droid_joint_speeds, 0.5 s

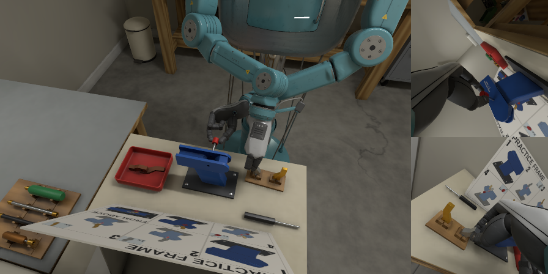R joints 28 1 -55 78 -14 -74 65, 471 -8 64, 5 -1 -100, 99 -13 5, 2, tips 15 32 125, 16 57 126, 6 43 74. L joints 31 2 -92 63 -87 -43 39, 443 -120 112, 100 -5 0, 5 100 0, 4, tips 16 -33 124, 16 -60 125, 7 -44 65. Torso joints 482. Base. Camera 841 -32 636, -59 -18 -78, -24 97 -3

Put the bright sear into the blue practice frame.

[0.06, 0.03, 0.02, 0.25, 0.08, -0.24, -0.09, 1.00, -0.001, 0.023, -0.006, 0.004, -0.017, -0.006, 0.000, 0.000, -0.011, 0.00, 0.00, 0.00, 0.00, 0.00, 0.00, 0.00, 1.00, 0.000, 0.000, 0.000, 0.000, 0.000, 0.000, 0.000, 0.000, 0.000, -0.001, 0.000, 0.000, 0.000]
